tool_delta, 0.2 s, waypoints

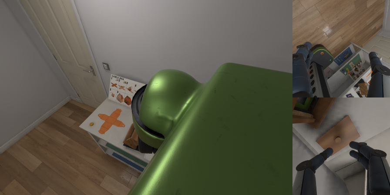R 105 847 716, -6 100 -5, -76 -8 -65, 37, tips 0 -27 145, 12 27 147, -12 27 147. L -544 790 -489, -22 86 46, -43 -50 75, 126, tips 0 75 145, 12 -74 147, -12 -74 147. Base. Head -67 46. Camera 1816, 0 72 70, 100 0 0

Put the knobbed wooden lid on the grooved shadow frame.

R499496551500499499500t500500500i500499500m500500500 L500500499500500501500t500500500 B501500500
